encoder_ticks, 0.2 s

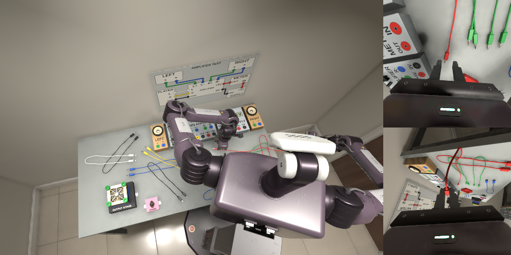R joints 51 63 -78 83 -43 37 1, 479 -220 963, 8 81 -59, -93 -15 -33, 11. L joints 65 35 -101 97 -72 -25 -104, 381 157 872, -3 10 -99, -97 -25 0, 27. Torso joints 874. Base. Camera -132 181 2067, 43 12 -89, 28 -96 0
2624,2769,1161,2995,1557,2465,2056,11,2787,2451,896,3154,1224,1765,862,27,874,0,0,2048

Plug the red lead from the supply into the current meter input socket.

2624,2763,1158,2981,1556,2468,2049,0,2785,2450,896,3152,1226,1764,860,27,874,0,0,2048
